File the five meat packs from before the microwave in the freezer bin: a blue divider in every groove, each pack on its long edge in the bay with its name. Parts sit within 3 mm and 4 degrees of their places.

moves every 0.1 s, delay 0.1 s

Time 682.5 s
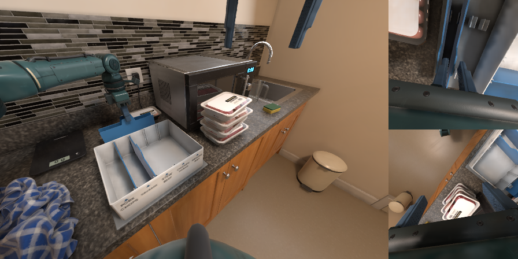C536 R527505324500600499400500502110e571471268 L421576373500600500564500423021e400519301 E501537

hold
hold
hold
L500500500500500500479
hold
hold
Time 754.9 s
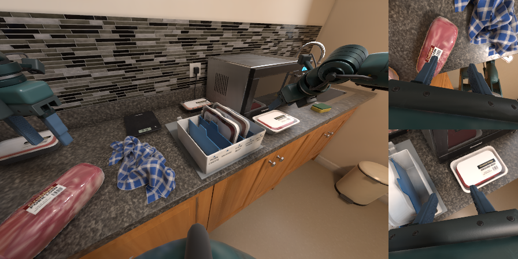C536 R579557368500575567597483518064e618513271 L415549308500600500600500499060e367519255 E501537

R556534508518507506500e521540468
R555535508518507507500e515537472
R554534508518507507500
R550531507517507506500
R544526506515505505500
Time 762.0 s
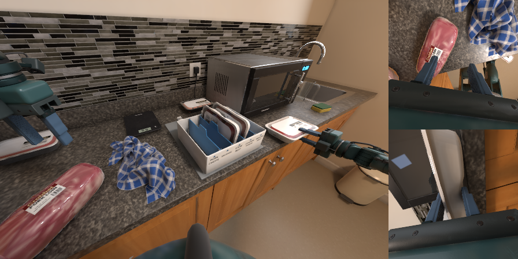C536 R618594376452519586509598484033e626554263 L415548308500600500600500499060e367519255 E501537

hold
hold
hold
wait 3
R499497499
hold
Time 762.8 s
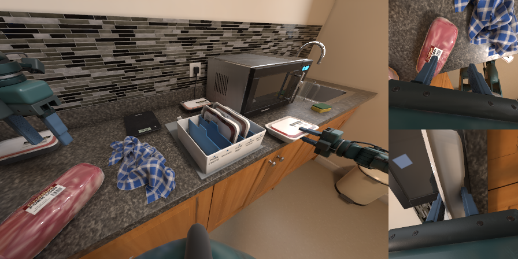C536 R618593376452518586508598484031e626554263 L415548308500600500600500499060e367519255 E501537

hold
hold
R500496501499500499500
R499493502496500498500
R497489503492500496500
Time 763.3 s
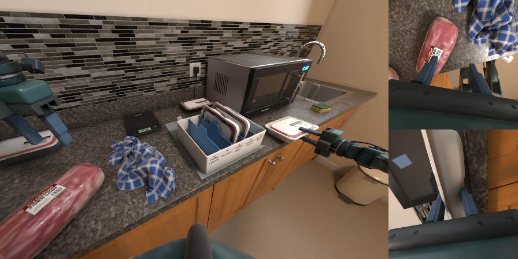C536 R618593377452519586509598483031e626553263 L415548308500600500600500499060e367519255 E501537

R497487504488500493500
R496485506486500492500
R496485507485500492500
R496485508484500491500
R496485508484500491500
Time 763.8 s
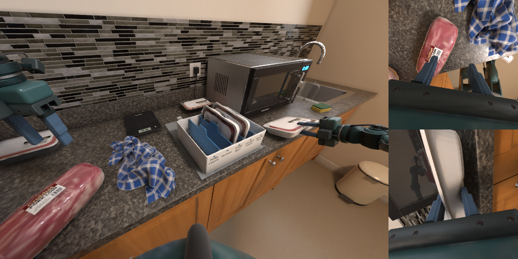C536 R616587379457547577523588459031e626541267 L415548308500600500600500499060e367519255 E501537

R495485507484500491500
R495485506485500491504
R496483503486498490500
R497482498487496489500
R498479494488495488500e487475516
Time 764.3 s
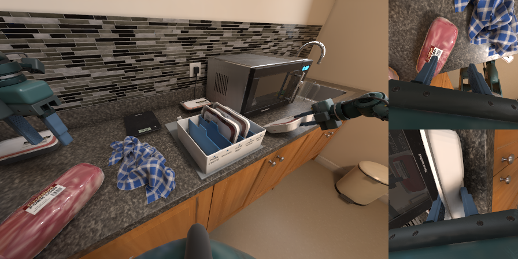C536 R614581382465572561537570439030e621532275 L415548308500600500600500499060e367519255 E501537

R498478492489494488500e487475514
R497476491490492488500e488480512
R495476490491491488500e490485510
R492475489493490488500e492486506
R487472490495488488500e493485503
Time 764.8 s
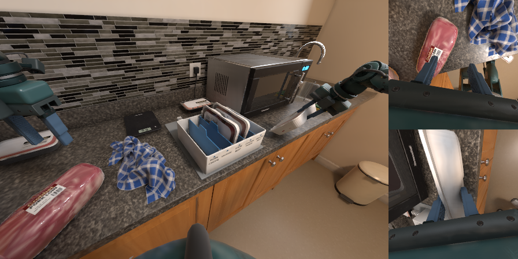C536 R613569378479590538561543433030e613519282 L415548308500600500600500499060e367519255 E501537

R483470490497486488500
R481469490498485489500
R481470490498485490500
R481470491498485490500
R480469491498485489500
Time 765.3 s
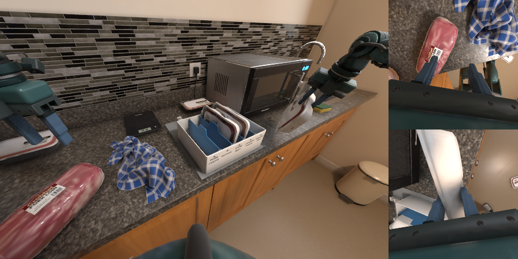C536 R605556373489595530581526448030e610512282 L415548308500600500600500499060e367519255 E501537

R480469490498484489500
R480470490498485489500
R481472491498485489500
R480476491498485489500
R479480491498485489500
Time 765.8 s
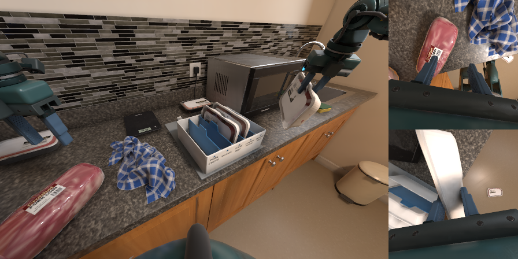C536 R595542369501597524596506473030e605504282 L415548308500600500600500499060e367519255 E501537

R478485491498485489500
R479488492497485489500
R478490492497486488500
R477490493497486488500
R475491495497486489500e484487504
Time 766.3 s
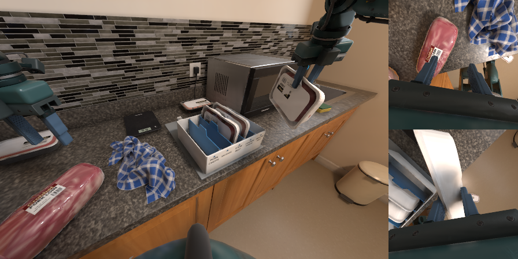C536 R584535364515597522599485500030e600498283 L415548308500600500600500499060e367519255 E501537

R472493499497486490500e480488507
R466497505497487490500e474491513
R460500511498489490500e468494519
R455502517498490491500e461497523
R453503521498490492500e455501525
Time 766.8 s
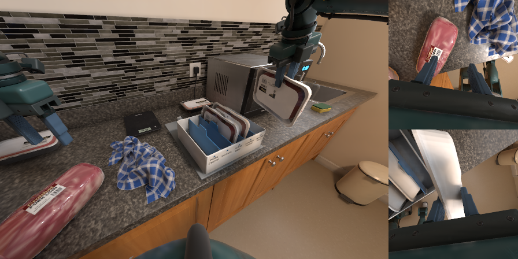C536 R566534366529593521590466527030e584493291 L415548308500600500600500499060e367519255 E501537

R453504521498490493500e453505524
R457504519498491494500e455507520
R468502514499494495500
R480500509500496497500
R491498504501498498500
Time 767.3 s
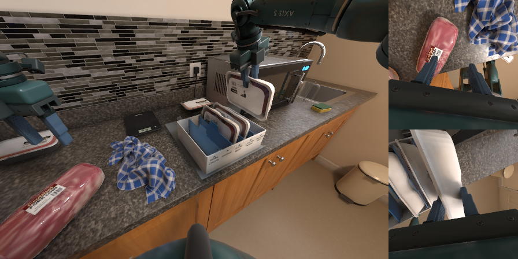C536 R545537376536591522581458541030e563496300 L415549308500600500600500499060e367519255 E501537

R497498501
R500498500500500499504
hold
hold
hold
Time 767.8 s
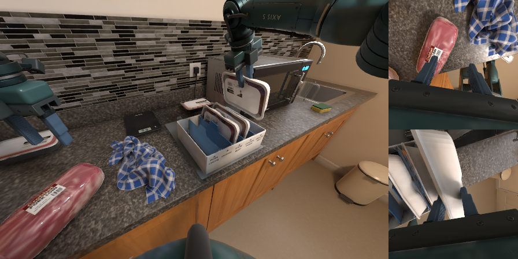C536 R543537377536590522580457542029e562497300 L415549308500600500600500499060e367519255 E501537

hold
R499497499
R499501500500500501500
R497508501499501503500
R497515502498501503500
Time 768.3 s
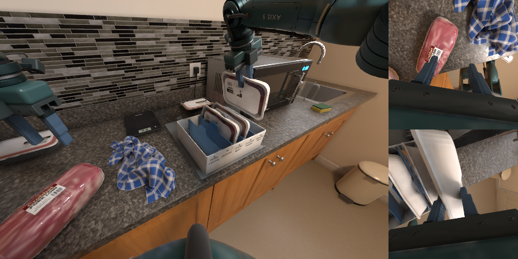C536 R543538377535591522580458542029e562498301 L415549308500600500600500499060e367519255 E501537

R497517501
R498516499
R498514498500500501500
R498514499499500502500
R500515500498500504500
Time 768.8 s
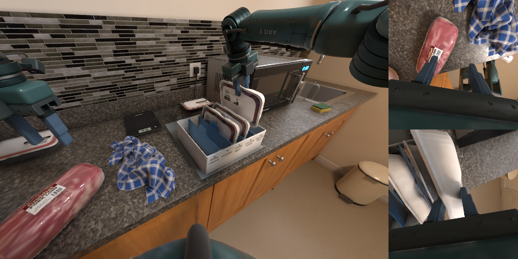C536 R542547377533592520582462543029e564501303 L415549308500600500600500499060e367519255 E501537

R504516502497500507500
R506518503496500509500
R508522504495500509500
R508526505495499509500
R508526505496499508500
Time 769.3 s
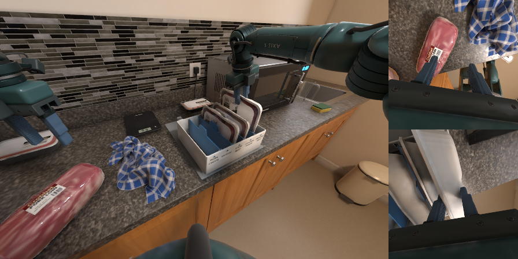C536 R544557378521597513586475545029e568507305 L415549308500600500600500499060e367519255 E501537

R507522503497500507500
R504516502498500505500
R502509501
R500503500
R500500499500500500500
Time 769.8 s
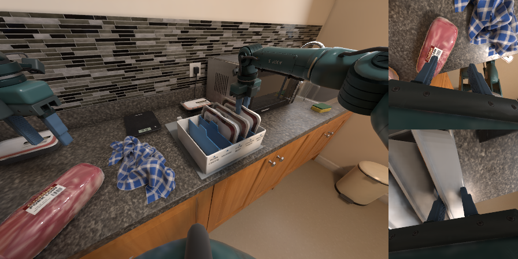C536 R547569380510599508588487546029e572514307 L415549308500600500600500499060e367519255 E501537

hold
hold
hold
R499499500500500500518 L502498498
R499498500500500500519 L505496497
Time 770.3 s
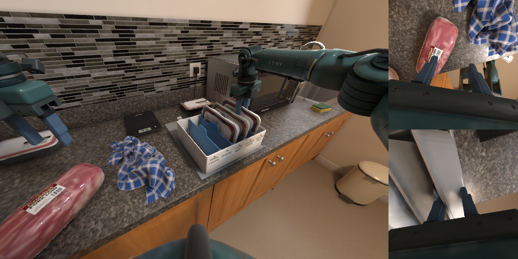C536 R547569380510599507588487546029e572514307 L415549308500600500600500499060e367519255 E501537

R500493499 L510494495
R500488499500500500508 L514492494
R499478499 L517489492
R501470498500501501507 L518488491
R510469496502506503500 L519488491
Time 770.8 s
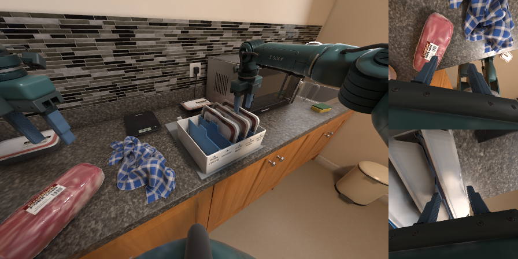C536 R547564380510599507588487546053e571513307 L421545305500600500600500499060e369515257 E501537

R522475494504511507504 L519488491
R534481493507516511500e542487479 L519488492
R541486492508520513505 L517489493
R541489491508521513500 L512492494
R537491492507519512500 L507495496
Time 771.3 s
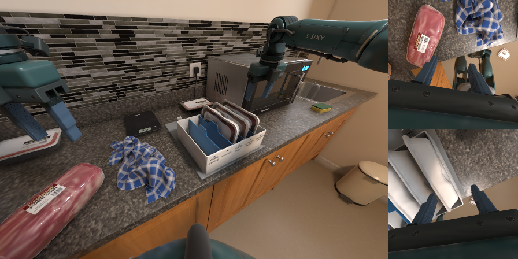C536 R559551377499599515597498525069e586506299 L431539301500600500600500499060e373508260 E501537

R528493494506514508500
R518495496504509505500
R508498499
R502499500500501501500
R500500500
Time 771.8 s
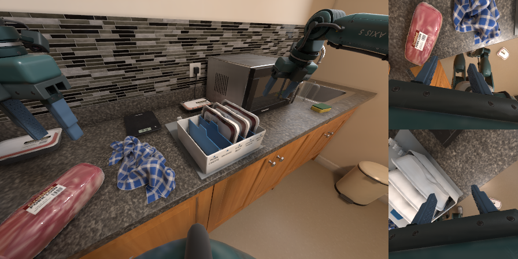C536 R572548375490596525599510503069e600507290 L433537300500600500600500499060e373507260 E501537

hold
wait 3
R500501501
hold
hold
hold
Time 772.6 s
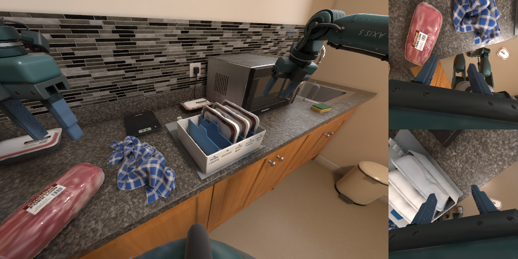C536 R572548375489596525599510503069e600507290 L432537300500600500600500499060e373507260 E501537

E491503
E468513
E436526
E409537
E400541
E412536
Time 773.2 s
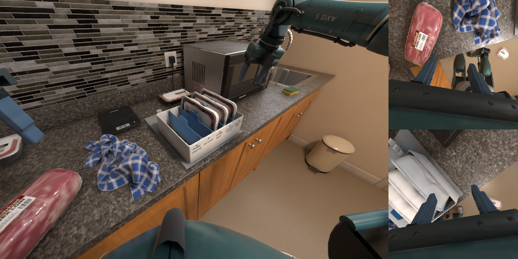C542 R532546391483596522595510529069e581505316 L417536282500600500597500525060e370505228 E486543

E442524
hold
hold
hold
hold
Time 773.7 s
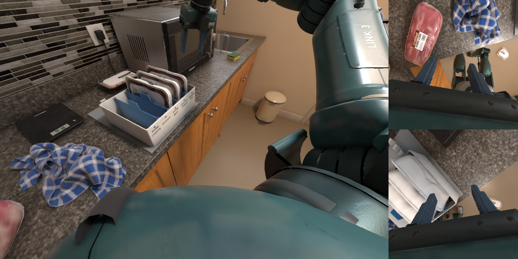C548 R491545396478596517585510552069e557503336 L407534262500600500587500549060e375503198 E472549

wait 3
B499497500
B497493499
B494488498
R502500500 B491484498
B489479498
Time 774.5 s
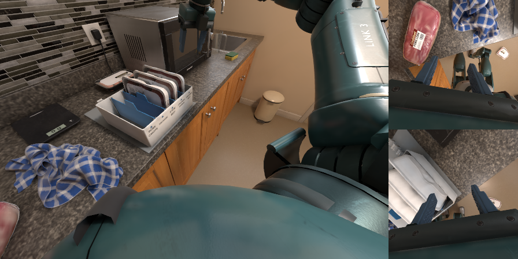C548 R491545396478596516585510552069e557503336 L407534261500600500587500549060e376503197 E471549

B487475498
B485472497
B483469496
B482466496
B481464496
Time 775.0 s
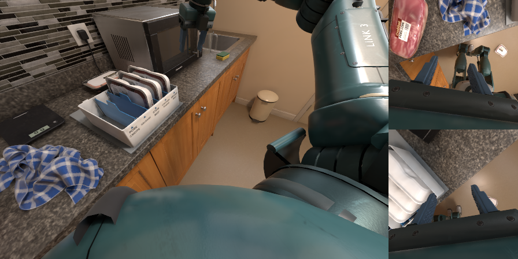C548 R491545396478596516585510552069e557503336 L407534261500600500587500549060e376503197 E471549

B480463496
B480462496
L500500500 B479462496
B480462496
B480464496
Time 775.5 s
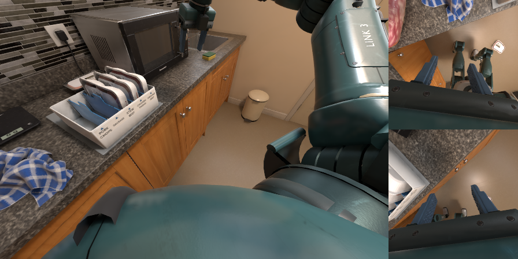C548 R491545396478596516585510552069e557503336 L407534261500600500587500549060e376503197 E471549

B481465496
B482467496
B484470497
B486474497
B488477497
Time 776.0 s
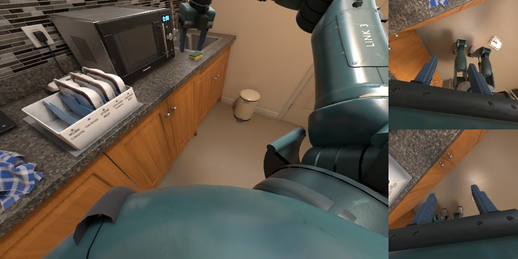C548 R491545396478596516585510552069e557503336 L407534261500600500587500549060e375503197 E471549

B490482498
B493486499
B495490499
hold
hold
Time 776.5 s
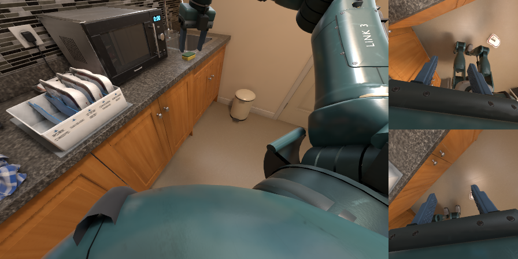C548 R491545396478596517585510552069e557503336 L407534261500600500587500549060e375503198 E471549

hold
hold
hold
hold
R500501500 L500501500
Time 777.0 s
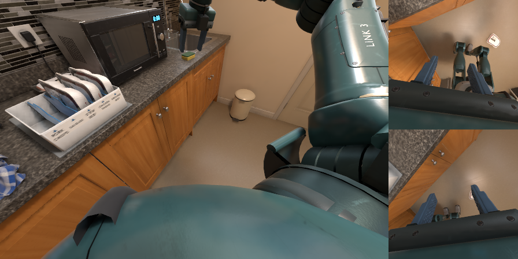C548 R491545396478596516585510552069e557503336 L407534261500600500587500549060e375503197 E471549

R500504500e500504500 L500504500e500504500
R500508500e500508500 L500508500e500508500
R500511500e500512500 L500511500e500512500
R500514500e500514500 L500514500e500514500
R500518500e500518500 L500517500e500518500
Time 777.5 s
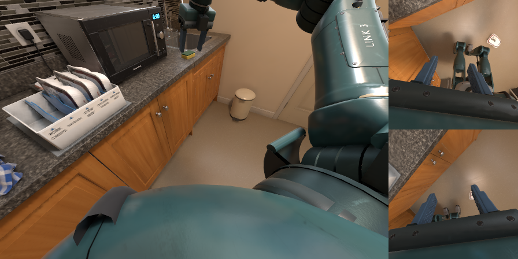C548 R491545396478596517585510552069e557504336 L407534261500600500587500549060e375504198 E471549

R500521500e500521500 L500521500e500521500
R500523500e500522500 L500524500e500523500
R500526500e501524500 L500527500e499524499
R500526500e501524501 L500526500e499524500
R500524500e500522500 L500523500e500522500
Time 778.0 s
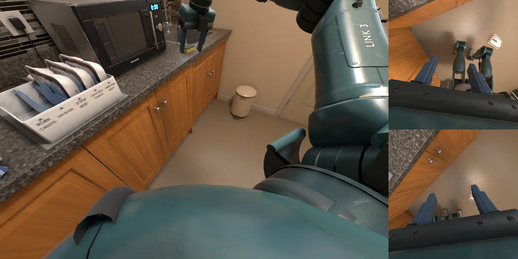C548 R491546396478596516585510552069e558504336 L407535261500600500587500549060e375504197 E471549

R500522500e500522500 L500522500e500522500
R500521500e500522500 L500521500e500522500
R500522500e500522500 L500522500e500522500
R500522500e500522500 L500522500e500522500
R499522500e500522500 L500522500e500522500
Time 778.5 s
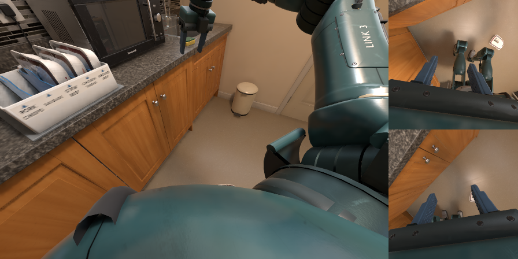C548 R491546396478596516585510552069e558504336 L407535261500600500587500549060e375504197 E471549

R500521500e500521500 L500521500e500521500
R500522500e500521500 L500522500e500521500
R500521500e500521500 L500521500e500521500
R500521500e500521500 L500520500e500521500
R500520500e500521500 L500520500e500521500
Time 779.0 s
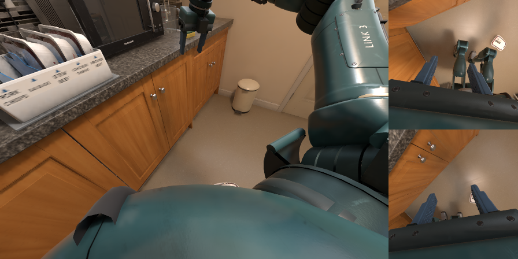C548 R491546396478596517585510552069e558505336 L407536261500600500587500549060e375505197 E471549

R500519500e500520500 L500520500e500520500
R500520500e500520500 L500520500e500520500
R500520500e500520500 L500520500e500520500
R500520500e500520500 L500520500e500520500
R500520500e500520500 L500520500e500520500
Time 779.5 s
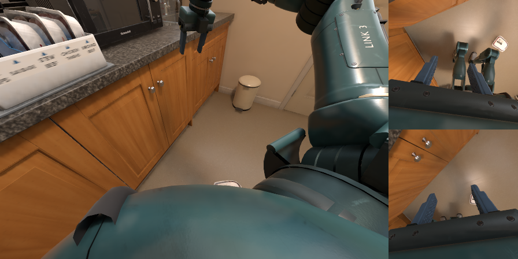C548 R491546396478596516585510552069e558504336 L407536261500600500587500549060e375504197 E471549

R500520500e500520500 L500519500e500520500
R500520500e500520500 L500520500e500520500
R500519500e500520500 L500519500e500520500
R500521500e500521500 L500521500e500521500
R500523500e500522500 L500522500e500522500
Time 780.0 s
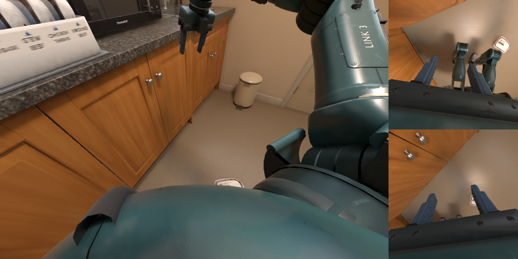C548 R491546396478596517585510552069e558504336 L407535261500600500587500549060e375504197 E471549

R500523500e500522500 L500523500e500522500
R500521500e500521500 L500522500e500521500
R500519500e500520500 L500519500e500520500
R500519500e500520500 L500519500e500520500
R500519500e500520500 L500519500e500520500
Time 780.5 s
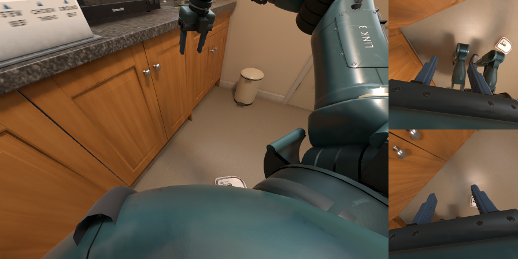C548 R491546396478596517585510552069e558504336 L407536261500600500587500549060e375504197 E471549

R500520500e500520500 L500520500e500520500
R500521500e500520500 L500520500e500520500
R500520500e500520500 L500520500e500520500
R500520500e500520500 L500520500e500520500
R500520500e500520500 L500520500e500520500
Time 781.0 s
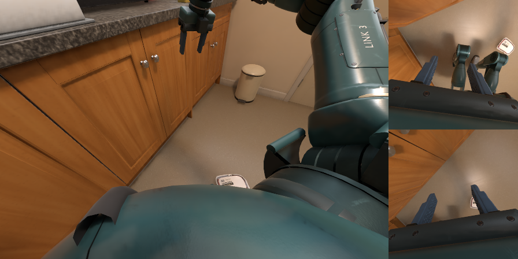C548 R491546396478596516585510552069e558504336 L407535261500600500587500549060e375504197 E471549

R500520500e500520500 L500520500e500520500
R500518500e499519500 L500518500e501519500
R500515500e498518499 L500515500e502518500
R500511500e498514499 L500511500e501514500
R500507500e500509500 L500508500e500509500
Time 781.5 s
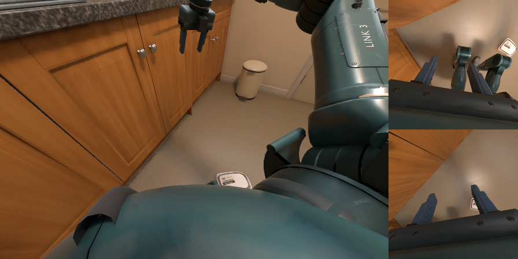C548 R491545396478596516585510552069e557504336 L407534261500600500587500549060e375503197 E471549

R500503500
hold
hold
hold
R501510499498498500500
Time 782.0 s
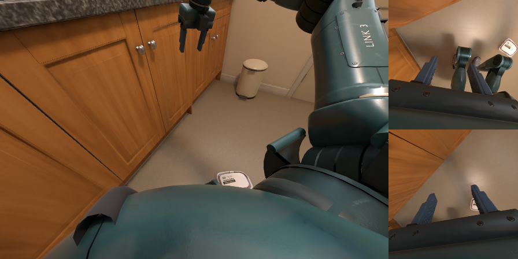C548 R491545396478596517585510552069e557504336 L407534261500600500587500549060e376503198 E471549

R503522498494496500500
R506540497489493500500
R508553495486490499500
R510563494483487499500
R510566493482487499500
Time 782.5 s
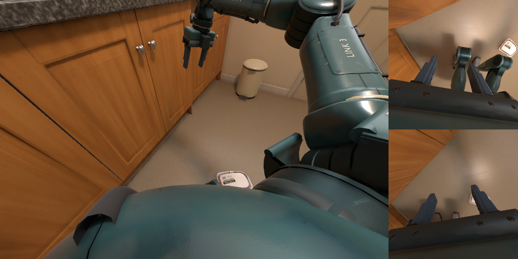C548 R494566394479597493577521561069e555515341 L407534261500600500587500549060e375503198 E471549

R511567492483487499500
R513564490485488499500
R517560485488489497500
R522558479491490495500
R526554473496492494500e519515498
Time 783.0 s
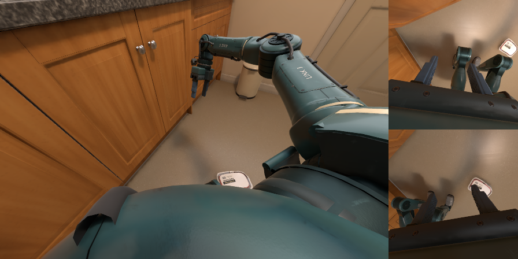C548 R503600387488593465564534569069e550534344 L407534261500600500587500549060e375503197 E471549

R529551469499493493500e527509497
R531549466500493492500e529507495
R532549465501493492500e526510495
R532549465501493492500e521510495
R531549465500493492500
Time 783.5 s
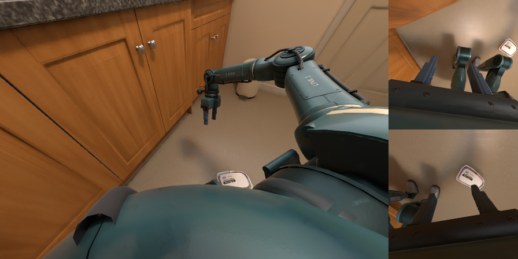C548 R518623371503593464559527576069e561537343 L407534261500600500587500549060e376503198 E471549

R532550465501494492500
R532550466501495493505e516521493
R530551469503498495500
R529553473505502497505e517526490
R528555477508506500500e518526488
